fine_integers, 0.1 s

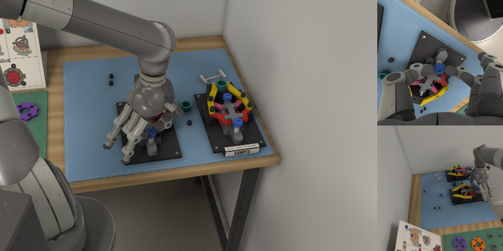R 474 -99 863, -4 4 -100, -74 67 5, 22, tips 0 -25 157, 30 96 175, 0 20 160, -30 108 170. Base. Camera -263 -258 1658, 70 6 -71, 14 -99 5
47350,-9913,86271,12668,-28538,-766,2166,0,-2474,15747,3035,9556,17541,0,2022,15963,-3034,10794,17034,0,0,0

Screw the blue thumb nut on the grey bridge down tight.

47301,-10000,86262,15789,-26874,-727,2780,0,-2874,15747,3034,9621,17605,0,2322,15963,-3034,10858,16982,-5,-1,1
